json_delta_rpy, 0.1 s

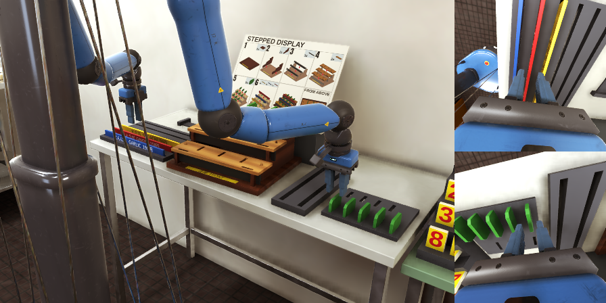R 412 -461 74, 17 -2 -99, 17 99 0, 28. L 543 351 102, 0 0 -100, 98 -18 0, 27. Base. Camera -677 -716 636, 81 44 -39, 48 -88 0

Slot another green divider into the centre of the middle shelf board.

{"right": {"position": {"x": 0.3, "y": -0.1, "z": -0.9}}}
